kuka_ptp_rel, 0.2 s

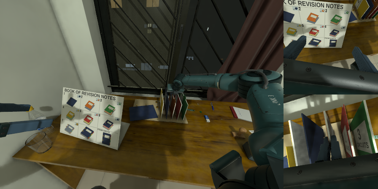R joints 103 59 -122 75 73 -48 -123, 606 -497 896, 49 -27 -83, -49 -87 -1, 5. L joints 51 60 -17 135 -93 81 13, 403 175 1113, 54 -56 -63, -75 -67 -5, 110. Torso joints 360. Base. Camera 112 -34 1307, 77 -32 -55, -38 -93 0

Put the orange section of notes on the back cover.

R: PTP_REL {A1 1.37, A2 0.48, A3 0.58, A4 0.60, A5 0.46, A6 -1.65, A7 -0.89}
R: GRIP(0.0)
L: PTP_REL {A1 -0.10, A2 0.09, A3 0.11, A4 0.04, A5 0.06, A6 -0.06, A7 -0.03}
